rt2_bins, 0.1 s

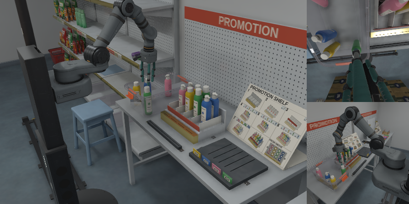R 544 42 221, -6 8 -100, 57 -81 -10, 54. Base. Camera -271 -1465 944, 44 78 -45, 86 -51 -5

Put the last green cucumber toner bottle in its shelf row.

0 127 129 128 128 128 128 147 128 128 128
